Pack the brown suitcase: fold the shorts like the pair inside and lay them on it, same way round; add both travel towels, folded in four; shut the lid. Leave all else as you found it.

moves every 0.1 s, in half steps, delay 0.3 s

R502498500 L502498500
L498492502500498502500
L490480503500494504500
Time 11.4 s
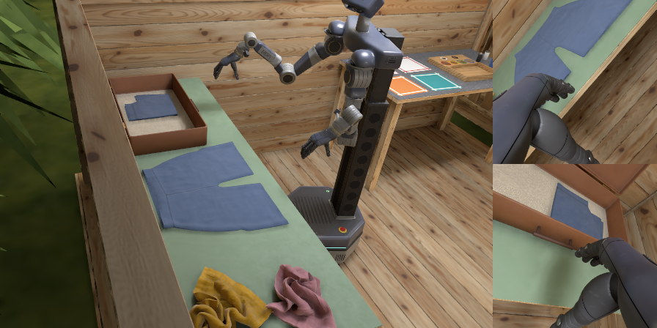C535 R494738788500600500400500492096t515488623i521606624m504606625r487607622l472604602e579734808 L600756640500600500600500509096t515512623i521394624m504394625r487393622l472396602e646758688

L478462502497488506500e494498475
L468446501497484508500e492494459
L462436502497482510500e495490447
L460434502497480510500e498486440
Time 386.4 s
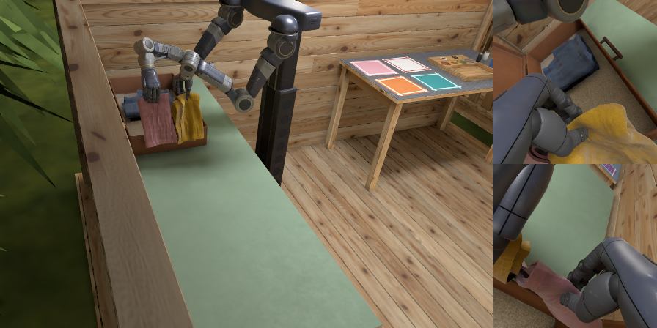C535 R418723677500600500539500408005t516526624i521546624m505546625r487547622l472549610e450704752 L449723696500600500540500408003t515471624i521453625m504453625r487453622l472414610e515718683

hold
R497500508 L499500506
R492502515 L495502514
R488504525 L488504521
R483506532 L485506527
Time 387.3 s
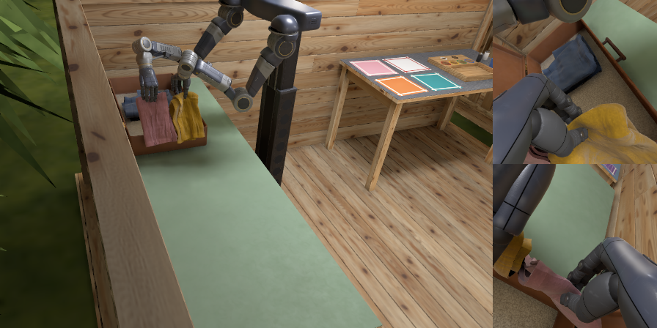C535 R414724683500600500539500408005t516526624i521546624m505546625r487547622l472549610e450705754 L446725701500600500540500408003t515471624i521453625m504453625r487453622l472414610e514717684

R483512530 L485512527
R483512530 L487512527
R485512531 L487512527
R487512531 L487512527
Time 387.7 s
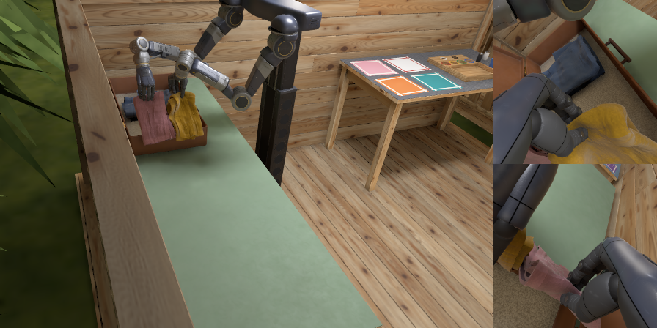C535 R409727690500600500539500408005t516526624i521546624m505546625r487547622l472549610e449706758 L442727706500600500539500408003t515471624i521453625m504453625r487453622l472414610e513717686

R487514529 L490514525
R487516529 L490516525
R489516529 L492516525
R489516529500500500500 L492516525498500500500
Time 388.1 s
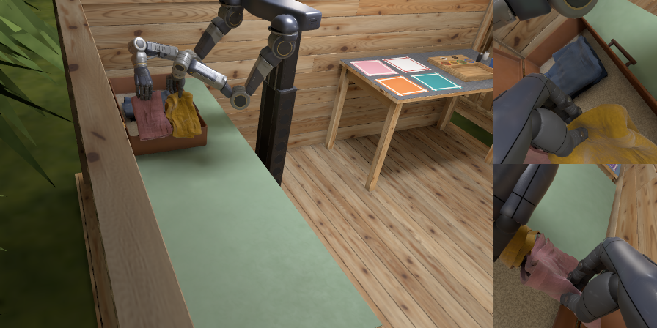C535 R405730696500600499539499408005t516526624i521546624m505546625r487547622l472549610e448707761 L439730712500600500539500408003t515471624i521453625m504453625r487453622l472414610e512716687

R491520527498500500500 L491520527
R491522527 L492522525496500500500
R489522527498500500500 L492522525
R489522527496500500500 L492522525498500500500
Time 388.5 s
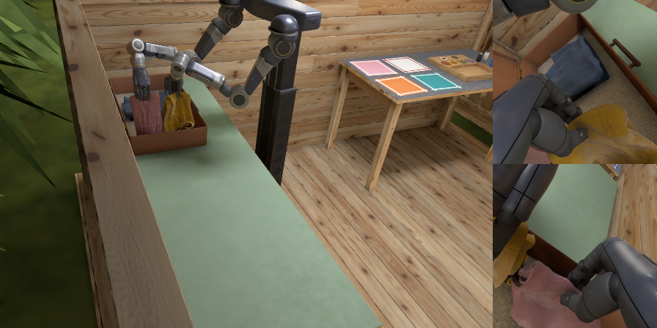C535 R402735703501600499539499408005t516526624i521546624m505546625r487547622l472549610e449709765 L436735719500600499539499408003t515471624i521453625m504453625r487453622l472414610e511716690

R492526525496500498500 L492526523496500498500
R492526525 L492526523
R492526525498500500500 L492526523498500500500
R492528523496500500500 L494528523496500500500
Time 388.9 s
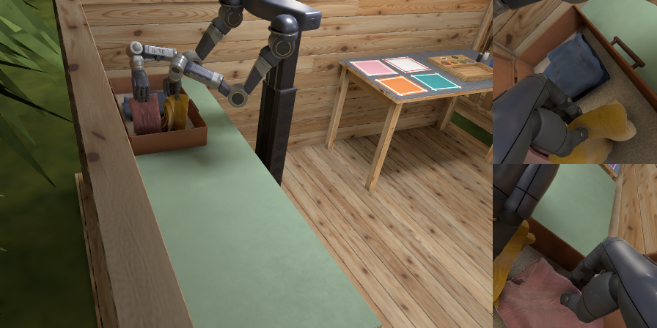C535 R399740709501600496539496408005t516526624i521546624m505546625r487547622l472549610e449710767 L434740724501600497539496408003t515471624i521453625m504453625r487453622l472414610e511716691

R492528523 L494528523
R494526523498500500500 L492526523498500500500
R493526525498500500500 L492526523496500500500
R492528523498500500500 L494528523
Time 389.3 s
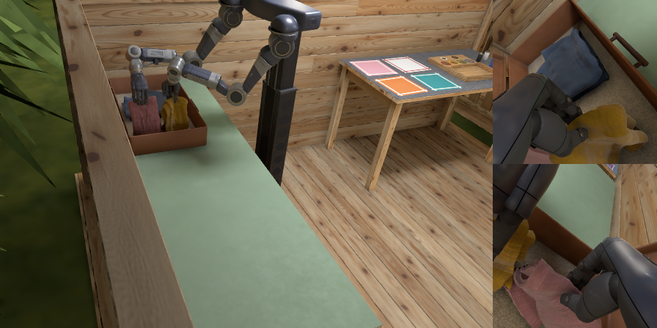C535 R397747714503600494539493408005t516527624i521546624m505546625r487547622l472549610e450712770 L431747729503600494539493408003t515471624i521453625m504453625r487453622l472414610e509715693

R492526523498500500500 L494528523498500500500
R494526523496500500500 L494526522498500500500
R494526522 L494526522496500500500
R494528522498500500500 L494528522
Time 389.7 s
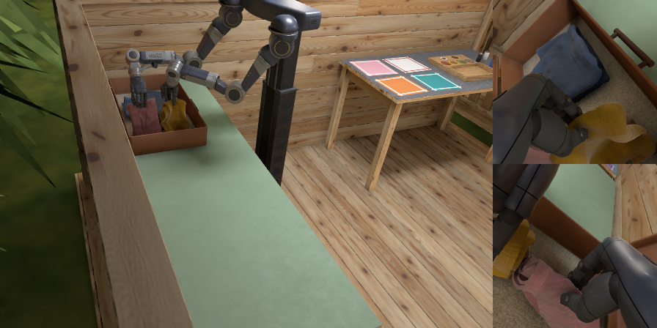C535 R394753719503600492539492408005t516527624i521546624m505546625r487547622l472549610e450712772 L429753734503600492539491408003t515471624i521453625m504453625r487453622l472414610e508714695

R494528523498500500500 L494528522498500500500
R494528522498500498500 L494528522498500500500
R494528522498500500500 L494528522496500500500
R494526520498500500500 L494528522
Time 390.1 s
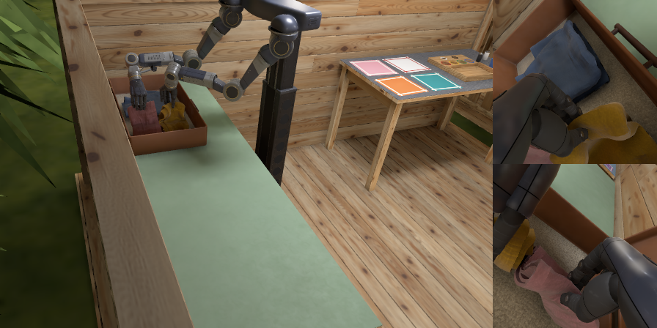C535 R392760724504599490539489408005t516527624i521547624m505546625r487547622l472549610e449712774 L427760739504599490538489408003t515471624i521453624m504453625r487453622l472414610e506712698

R496520516498500500500 L496522516498500500500
R499514510 L499514510
R502506504m501487492 L502506504
hold
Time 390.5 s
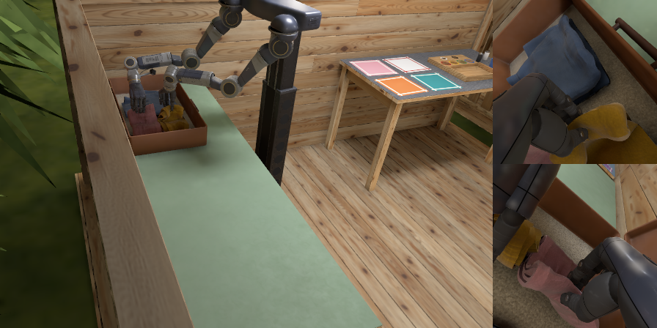C535 R390766729505599488539487409005t516527624i521547624m505546625r487547622l472549610e447711776 L425766744505599488538487409003t515471624i521453624m504453625r487453622l472414610e503710701

R504496500500500500500
R504498500
hold
hold
hold
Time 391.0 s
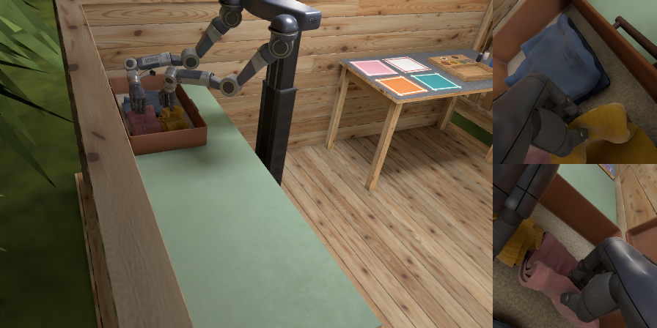C535 R390768730505599487539486409005t516527624i521547624m504546625r487547622l472549610e447710777 L425768744505599487538486409003t515471624i521453624m504453625r487453622l472414610e502709702

hold
hold
R504496498 L504498498
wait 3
R504490496 L505492494
R507482491 L507482491
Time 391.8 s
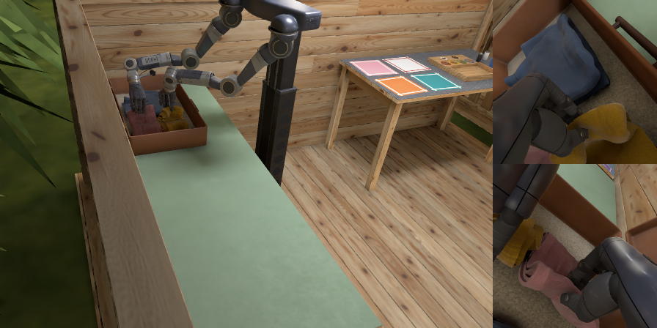C535 R390768730505599487539486409005t516527624i521547624m504546625r487547622l472549610e447710777 L425768744505599487538486409003t515471624i521453624m504453625r487453622l472414610e502709702

R512474485 L510474485
R512466483502500502500 L512468481502500500500
R512462481 L512464479
R512464479504500500500 L512462479
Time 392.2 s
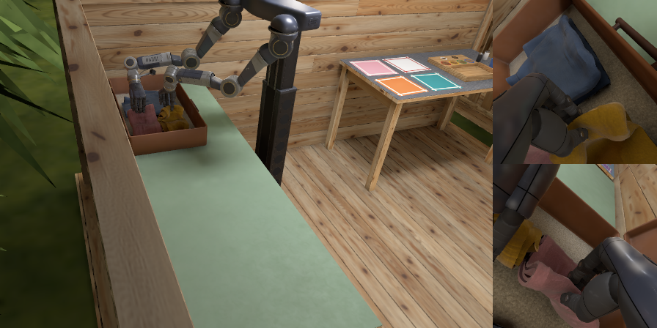C535 R391765729505599487539486409005t516527624i521547624m504546625r487547622l472549610e447711776 L425765743505599488538487409003t515471624i521453624m504453625r487453622l472414610e503710701

R512466479 L512464479502500500500
R512464479 L512466477
R514466477502500500500 L512466477502500500500
R514466477 L512468477
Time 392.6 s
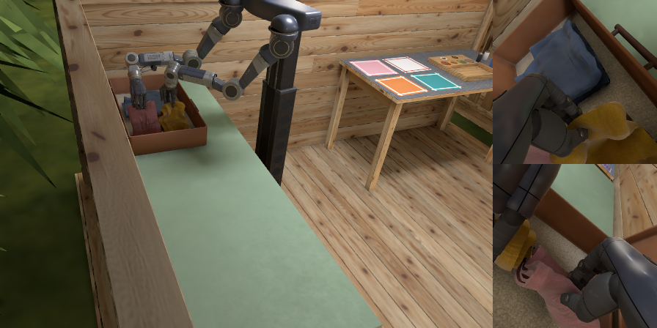C535 R393758724505599490539489408005t516527624i521547624m504546625r487547622l472549610e449712775 L427758739505599489538488408003t515471624i521453624m504453625r487453622l472414610e505712698

R512466477502500502500 L512468477502500500500
R512466475502500502500 L514468477
R514468475 L514468475502500500500
R514468475502500500500 L512468475
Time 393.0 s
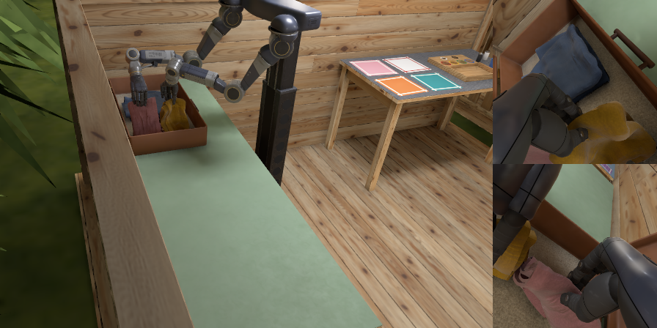C535 R395750719504600491539490408005t516527624i521547624m504546625r487547622l472549610e450712773 L430750733504600491538490408003t515471624i521453624m504453625r487453622l472414610e507713695

R512468475504500500500 L512468475502500502500
R512470475 L514470475
R514470475502500502500 L516470475502500500500
R514468475 L515470473
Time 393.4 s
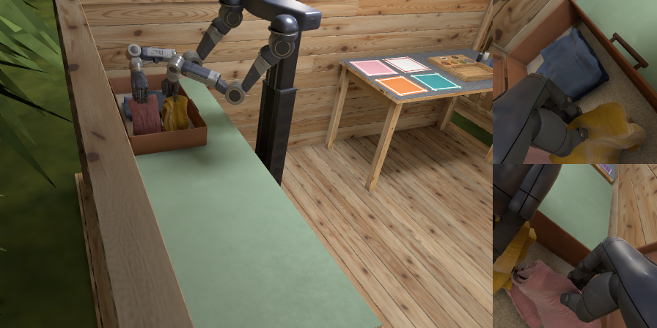C535 R397744714504600492539492408005t516527624i521547624m504546625r487547622l472549610e450712771 L432744728503600492539492408003t515471624i521453625m504453625r487453622l472414610e508714693

R515466473502500502500 L515468473
R515466471 L515466473502500500500
R515468471502502500500 L515466471
R515470471502500500500 L517470472502500500500
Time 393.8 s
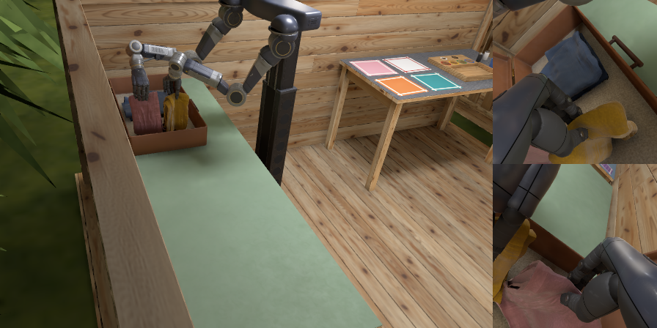C535 R400736708502600494539494408005t516527624i521546624m504546625r487547622l472549610e449710767 L435736722503600494539493408003t515471624i521453625m504453625r487453622l472414610e509715691

R515472471502500500500 L517474472
R515476469502500500500 L517478470502500500500
R515482467502500502500 L515482469
R517486468502500502500 L515488469
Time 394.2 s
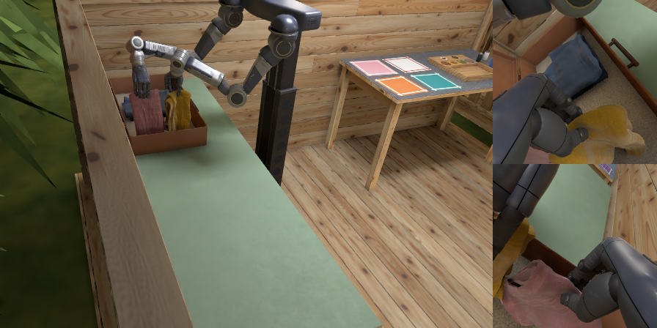C535 R402731702502600495539495408005t516527624i521546624m504546625r487547622l472549610e448709765 L437731717502600496539495408003t515471624i521453625m504453625r487453622l472414610e509715689

R517492468 L517492470
R517494466 L517494470
R518496464 L515496467
R517496466 L515496469
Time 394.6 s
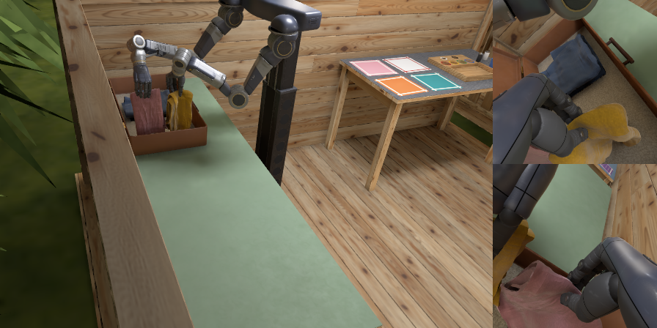C535 R405727695501600497539496408005t516527624i521546624m504546625r487547622l472549610e448707761 L440727710502600496539496408003t515471624i521453625m504453625r487453622l472414610e510715687

R515496471 L514498475
R512498481 L510498485
R507498491 L505498492
hold
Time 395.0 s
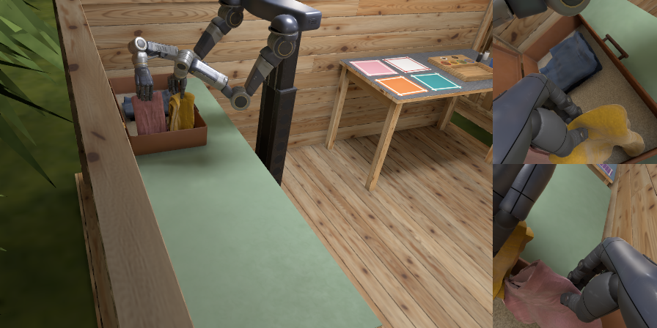C535 R408727687501600497539496408005t516527624i521546624m504546625r487547622l472549610e448706757 L443727703502600496539496408003t515471624i521453625m504453625r487453622l472414610e512716684

hold
hold
hold
L504498500500500502500
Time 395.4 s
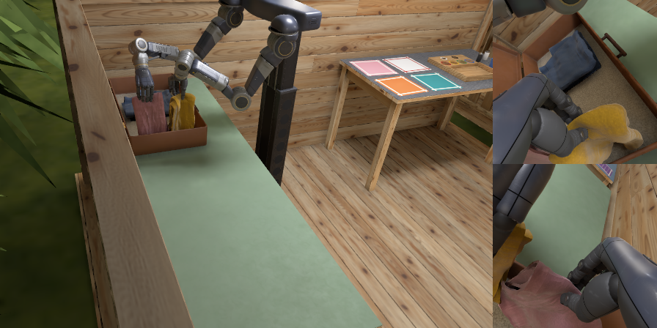C535 R409727685501600497539496408005t516527624i521546624m504546625r487547622l472549610e449705756 L444727701502600496539496408003t515471624i521453625m504453625r487453622l472414610e512716684

hold
hold
hold
hold
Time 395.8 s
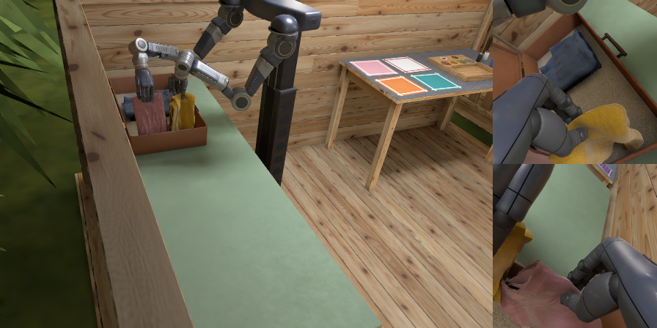C535 R409727685501600496539496408005t516527624i521546624m504546625r487547622l472549610e449705756 L444727701501600496539496408003t515471624i521453625m504453625r487453622l472414610e513716684

hold
R502500502 L502500502
hold
hold
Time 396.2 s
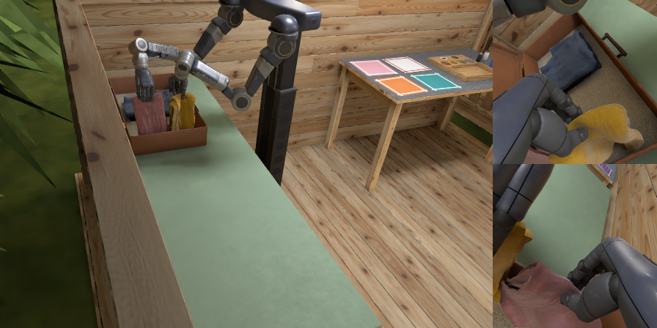C535 R409727685501600496539496408005t516527624i521546624m504546625r487547622l472549610e449705756 L444727701501600496539496408003t515471624i521453625m504453625r487453622l472414610e513716684

hold
hold
hold
hold
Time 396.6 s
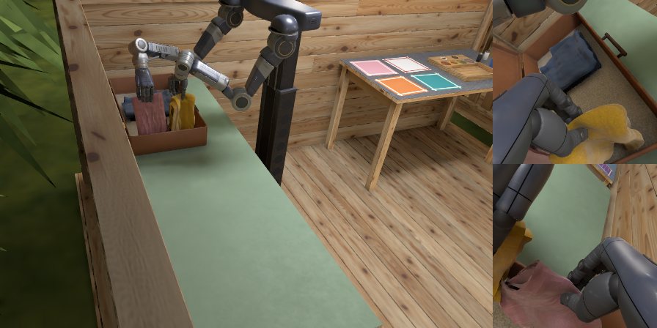C535 R409727686501600496539496408005t516527624i521546624m504546625r487547622l472549610e449705756 L444727702501600496539496408003t515471624i521453625m504453625r487453622l472414610e513716684

hold
hold
hold
hold
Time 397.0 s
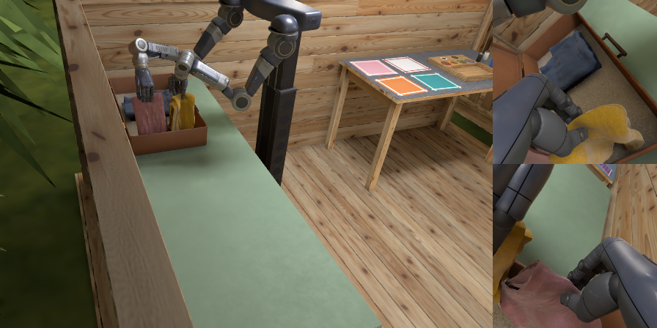C535 R409727686501600496539496408005t516527624i521546624m504546625r487547622l472549610e449705756 L444727702501600496539496408003t515471624i521453625m504453625r487453622l472414610e513716684

hold
R507494493 L505496492
R512490481502500500500 L510492481502500500500
R519484468504500502500 L517486468
R524480458504500502500 L522484458502500500500
R525482454504500502500 L523484452504500502500
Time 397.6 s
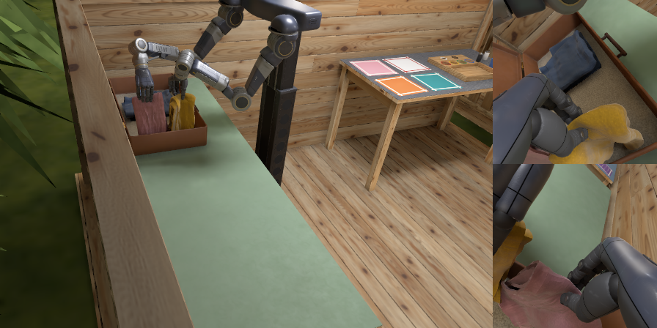C535 R409727685501600496539496408005t516527624i521546624m504546625r487547622l472549610e449705756 L444727701501600496539496408003t515471624i521453625m504453625r487453622l472414610e513716684

R525486454 L521486452
R523490454502500502500 L523492454502500500500
R520494456502500502500 L523496454502500500500e511498471
R522496456502500500500 L521498454502500500500e514498463
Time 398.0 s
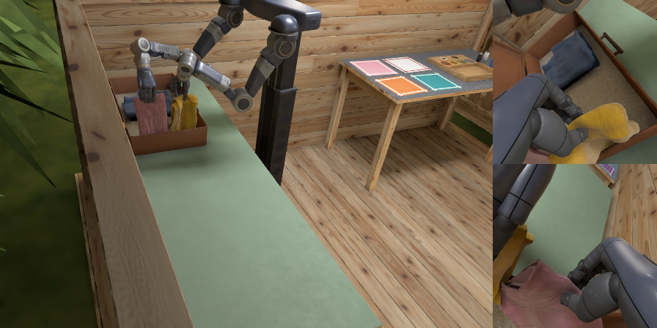C535 R414723675500600499539499408005t516527624i521546624m504546625r487547622l472549610e449701749 L448723691500600499539499408003t515471624i521453625m504453625r487453622l472414610e514716680

R523498454502500500500 L521498454502500500500e513496467
R523498454502500502500 L523498452502500500500e515494467
R522498456502500502500 L523500452e518494462
R522498456502500502500 L523500454502500500500e520494458
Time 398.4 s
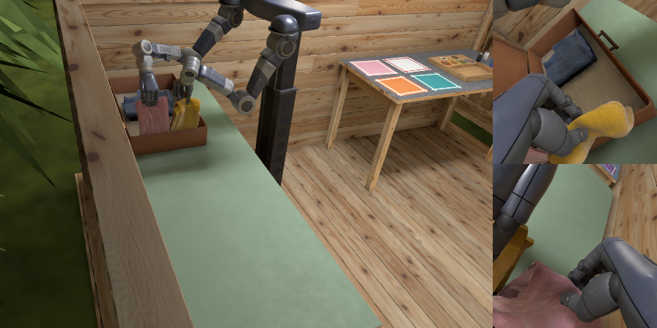C535 R418722666500600501539501408005t516527624i521546624m504546625r487547622l472549610e449698745 L452723682500600501539501408003t515471624i521453625m504453625r487453622l472414610e517716675

R520498456 L521498454e520492460
R520496456502500500500 L521498452502500502500e520488462
R522498456 L521498452e520488462
R522498456502500502500 L521498454502500500500t506456477e520488462
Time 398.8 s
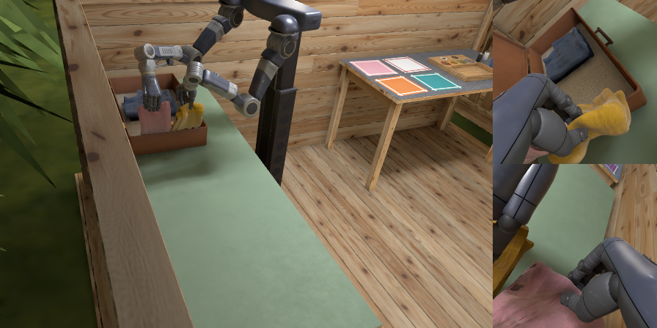C535 R422722656499600503539503408005t516527624i521546624m504546625r487547622l472549610e451692738 L456723671499600503539503408003t515471624i521453625m504452626r487453622l472414610e521715667

R520498460 L520498456e517486466
R515496469 L515498465e515488473
R512498481 L510498477500500500500e510490481
R507498493502500502500 L505498490
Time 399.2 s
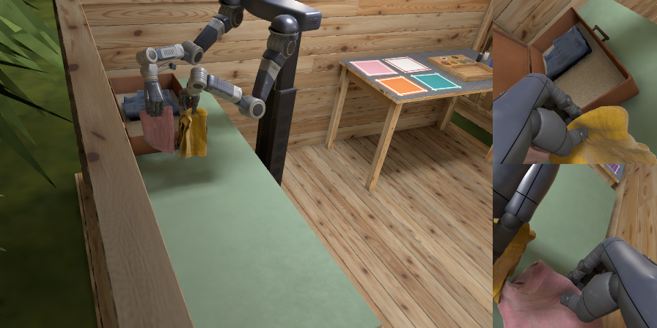C535 R427722645498600505539505408005t516526624i521546624m504546625r487547622l472549610e452684731 L461723660498600504539504408003t515471624i521452625m504452626r487453622l472414610e526713659

hold
R501496506500500500500 L502498504500500500500
hold
hold
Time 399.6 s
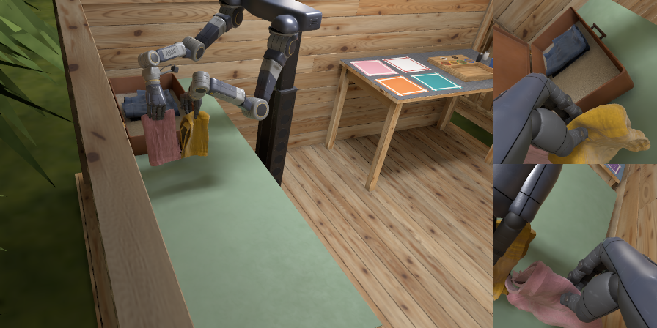C535 R429722639497600506539506408005t516526624i521546624m504546625r487547622l472549610e454677726 L463723654498600505539505408003t515471624i521452625m504452626r487453622l472414610e529711655

hold
hold
hold
hold
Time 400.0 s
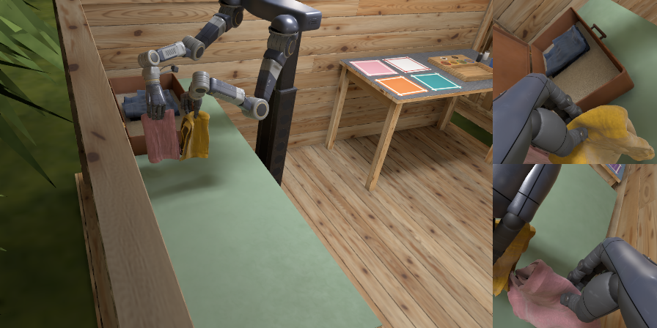C535 R429722639498600505539506408005t516526624i521546624m504546625r487547622l472549610e454678727 L463723654498600505539505408003t515471624i521452625m504452626r487453622l472414610e529712655

R501498508 L499498506
R501496510 L497498508
L499498506
hold
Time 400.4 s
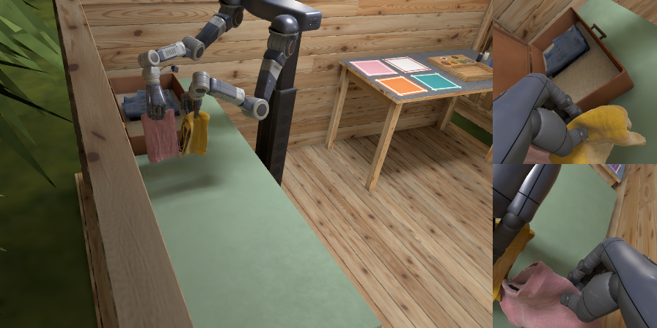C535 R429722639498600505539506408005t516526624i521546624m504546625r487547622l472549610e454678727 L463723654498600505539505408003t515471624i521452625m504452626r487453622l472414610e529712655

R502498504
hold
hold
hold
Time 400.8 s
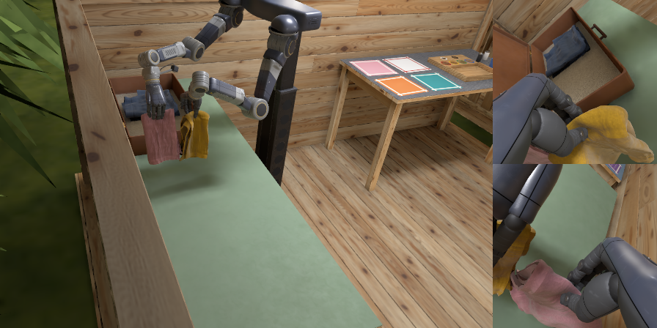C535 R429722640498600505539506408005t516526624i521546624m504546625r487547622l472549610e454678727 L463723654498600505539505408003t515471624i521452625m504452626r487453622l472414610e528712655

hold
R499498512 L497498510
R496500520 L494498518e503498494
R491504529498500500500 L491500529e505496490
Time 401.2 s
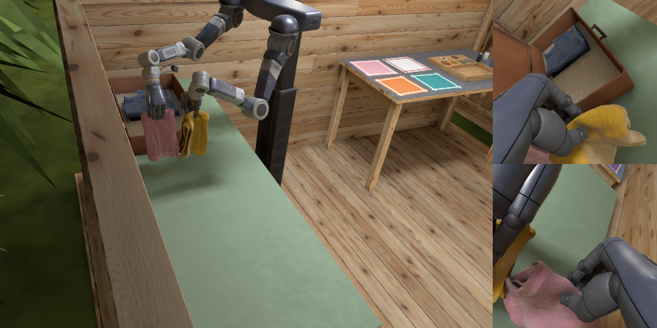C535 R429722640498600505539506408005t516526624i521546624m504546625r487547622l472549610e454678727 L463723654498600505539505408003t515471624i521452625m504452626r487453622l472414610e528712655

R489504535 L489502535498500500500e505496492
R488504537498502498500 L486504539e505496492
R488506537 L486504539498500500500e503494490
R488508537498500500500 L486504539e501494492
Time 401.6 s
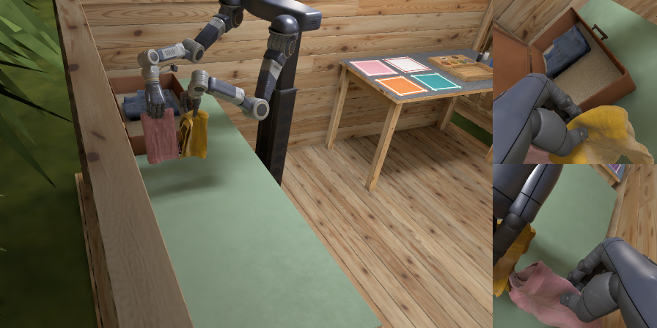C535 R428723643498600505539505408005t516526624i521546624m504546625r487547622l472549610e453682730 L462723657498600505539505408003t515471624i521452625m504452626r487453622l472414610e529711654

R489506535 L488506537498500500500e496498500
R486508537 L488508537498500500500e493502505
R486508537498500498500 L486508537498500500500
R489510535 L486508537
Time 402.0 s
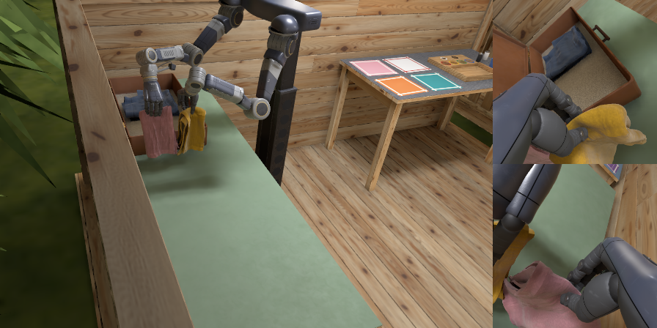C535 R425724650498600503538503408005t516526624i521546624m504546625r487547622l472549610e452690735 L458724665499600503539503408003t515471624i521452625m504452626r487453622l472414610e530711653

R489510535 L488508537498500500500
R489510535498500500500 L489508535
R489510533 L489508533498500500500
R487510533498500500500 L489510535
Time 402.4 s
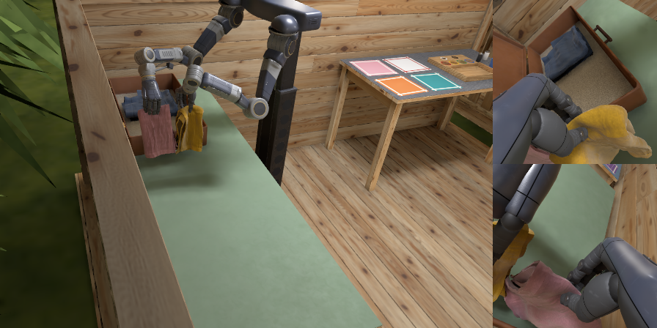C535 R421727658499600502538502408005t516527624i521546624m504546625r487547622l472549610e451696741 L455727674499600502539502408003t515471624i521452625m504452626r487453622l472414610e528712655

R489510535498500498500 L489510535498500500500
R489512535496500498500 L489512535496500500500
R489514535 L487512535
R487514535496500498500 L489512535498500500500
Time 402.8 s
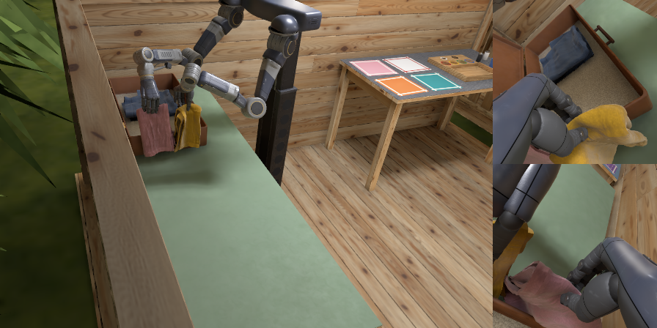C535 R418729664500600500538500408005t516527624i521546624m504546625r487547622l472549610e451699745 L452729680500600501539501408003t515471624i521452625m504452626r487453622l472414610e527712657

R489514533496500498500 L489514533496500500500
R489516533496500500500 L489516533
R489516533496500500500 L489518533498500500500
R489516533496500498500 L489518531496500498500
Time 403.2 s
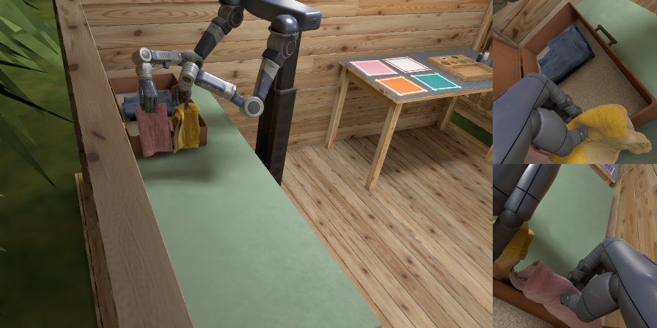C535 R415732672501600497539497408005t516527624i521546624m504546625r487547622l472549610e451704750 L449732687500600499539499408003t515471624i521453625m504452626r487453622l472414610e524713660

R489518533496500498500 L489518531
R489520533496500498500 L489518531498500500500
R489520529496500498500 L491520531496500500500
R489520527496500500500 L491522529
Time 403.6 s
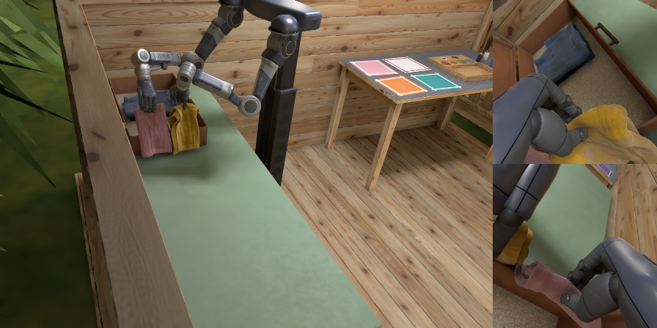C535 R412737679503600494538493408005t516527624i521547624m504546625r487547622l472549610e452708756 L446736695502600496539495408003t515471624i521453625m504452626r487453622l472414610e521713662

R491522527494500499500 L492522525498500500500
R491524527 L494524523496500500500
R493526525496500498500 L494526523
R494526523494500497500 L493526525498500500500
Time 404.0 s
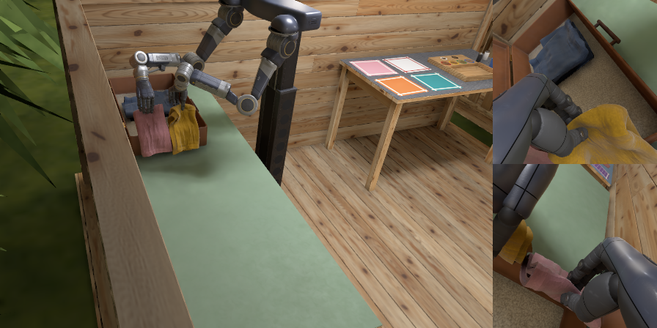C535 R410741685504599491538490408004t516527624i521547624m504546625r487547622l472549610e452710759 L443741701502600494538494408003t515471624i521453625m504452626r487453622l472414610e520713664

R492528523 L492528523496500500500
R494530522496500500500 L492530521496500500500
R494530522494500497500 L494530522496500500500
R494530523 L494530522496500500500
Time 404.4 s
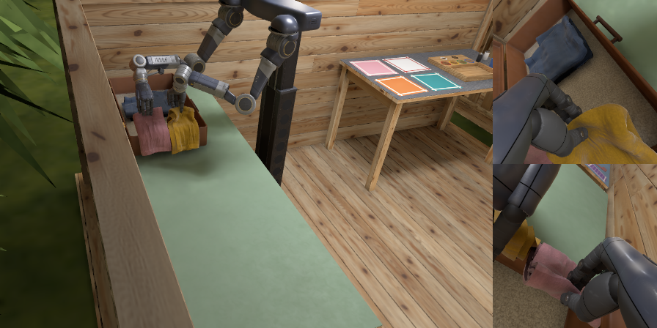C535 R407747690506599487538485409004t516527624i521547625m504546625r487547622l472549610e454712762 L441747706503600492538491408003t515471624i521453625m504452626r487453622l472414610e518714667

R494530523496500500500 L494528522
R494528523494500499500 L494528522498498498500
R492526523496500498500 L494528523496500498500
R492526523496500498500 L492526525
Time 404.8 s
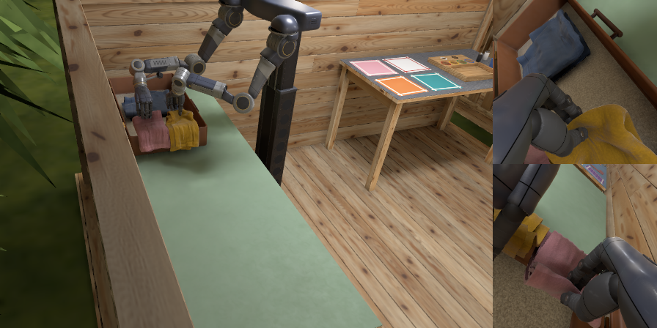C535 R405755695507598483538482409004t516527624i521547625m504547625r487547622l472549610e454713765 L439755711504599489538488408003t515471624i521453625m504452626r487453622l472414610e516714670

R492526523i496475486 L492526525498500502500
R494528523498500500500 L492526525
R494526523496500500500 L493528525498500500500
R493524525 L492526525
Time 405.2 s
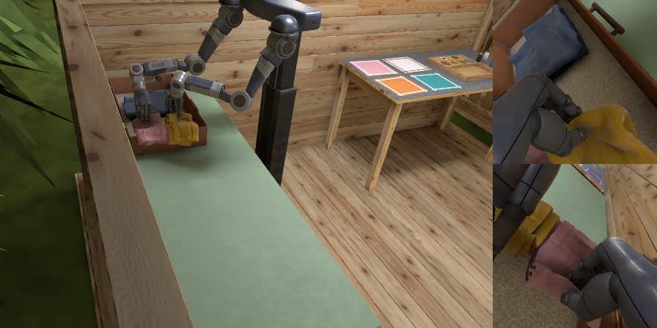C535 R403761700509598480538478410004t516528624i521547625m504547625r487547622l472549610e453713766 L437760715506599487538486409003t515471624i521453625m504452626r487453622l472414610e514713672

R492522525498500500500 L489522527498500500500
R491518527498500498500 L489518527496500500500
R491514527498500498500 L491514529
R491512529498500500500 L491512531
